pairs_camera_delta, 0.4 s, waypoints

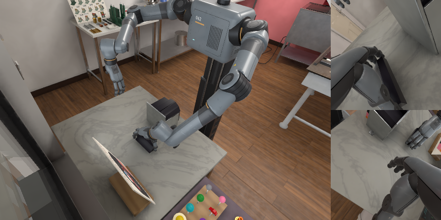R -297 -158 1082, -45 39 80, 57 82 -8, 96, tips 17 -24 117, 31 120 115, 6 122 116, -19 121 112. L -96 170 1003, -10 75 66, 68 53 -50, 96, tips 18 15 119, 30 -117 115, 6 -116 119, -19 -114 117. Base. Camera 854, 6 -72 -69

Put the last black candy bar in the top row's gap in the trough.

R: position x=+0 y=+0 z=+0 thumb thumb_x=+0 thumb_y=-3 thumb_z=-2 index index_x=+0 index_y=+1 index_z=+0 middle middle_x=+0 middle_y=+0 middle_z=+0 ring ring_x=+0 ring_y=-1 ring_z=+1 | L: position x=-1 y=+8 z=+10 thumb thumb_x=+0 thumb_y=-17 thumb_z=+4 index index_x=+1 index_y=+8 index_z=+3 middle middle_x=-2 middle_y=+10 middle_z=+2 ring ring_x=+0 ring_y=+0 ring_z=+0 | base forward=+0 left=+0 turn_left=+0.0
